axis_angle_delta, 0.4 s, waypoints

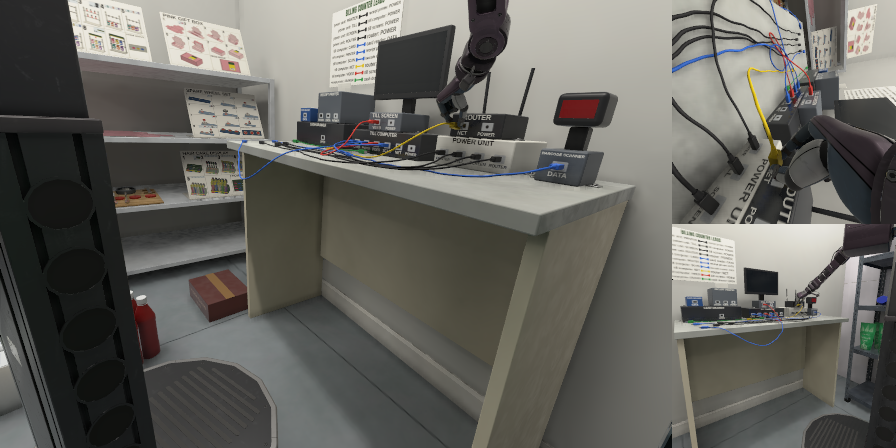R 573 -390 957, 56 -21 -80, 34 94 -1, 1, tips 14 30 103, 13 49 105, 5 38 53, -8 36 47, -18 35 43. Base. Camera -226 -570 939, 81 50 -31, 55 -84 6

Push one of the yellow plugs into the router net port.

position: 0.2 -0.1 0.0; rotation: -0.33 -0.57 -0.75 0.2; gripper: 0.0; thumb: -0.1 1.1 -0.4; index: 0.2 -1.3 -0.5; middle: 0.0 0.0 0.0; ring: 0.0 0.0 0.0; little: 0.0 0.0 0.0
base: 0.0 0.0 0.0
